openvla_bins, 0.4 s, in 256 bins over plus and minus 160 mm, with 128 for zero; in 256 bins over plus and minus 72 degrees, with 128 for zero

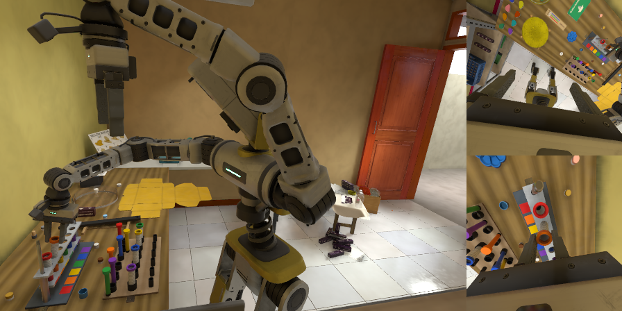R -579 270 844, -22 94 25, -96 -17 -23, 29. L -217 -58 455, -7 96 27, -56 -26 79, 110. Base. Camera 693, 7 -96 -27

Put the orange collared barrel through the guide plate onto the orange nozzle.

119 150 132 130 131 117 45 128 128 128 128 128 128 255 128 128 128
